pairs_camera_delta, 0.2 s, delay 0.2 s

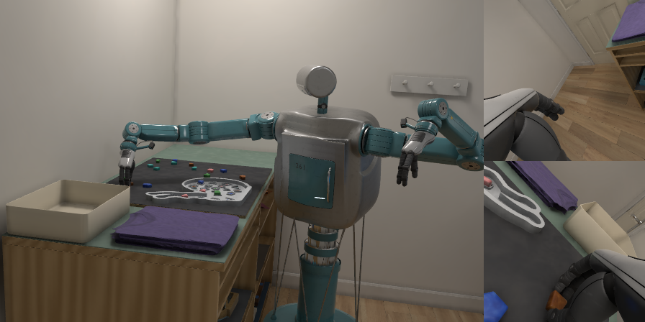R -451 94 1973, -6 98 20, -9 20 -98, 23, tips 15 26 124, 24 65 126, 6 64 125. L 488 48 1475, -5 98 21, 60 -13 79, 96, tips 15 12 123, 21 -106 124, 4 -106 125. Base. Camera 1406, 5 -98 -21

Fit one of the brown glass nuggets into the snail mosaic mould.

R: position x=+1 y=-12 z=-3 rotation rx=+0.1 ry=+0.0 rz=+0.0 grip=-16 thumb thumb_x=+1 thumb_y=+5 thumb_z=-1 index index_x=+0 index_y=-2 index_z=-1 middle middle_x=+0 middle_y=+0 middle_z=-1 | L: position x=+0 y=+0 z=+0 | base forward=+0 left=+0 turn_left=+0.0
